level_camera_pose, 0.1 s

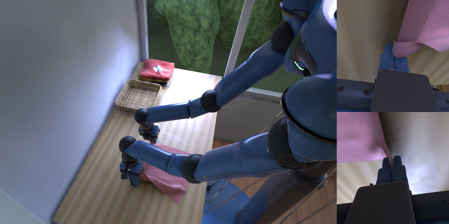R -50 1012 687, 20 98 8, -94 17 30, 6. L -129 1012 447, 7 95 -31, 94 -17 -31, 5. Base. Camera 1036, 2 75 66, 100 -3 0
R487753422520598508406517530006 L468753362507595469594483469005 B500500500

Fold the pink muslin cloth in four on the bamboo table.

R487753422520598508406517530000 L468753362507595469594483469000
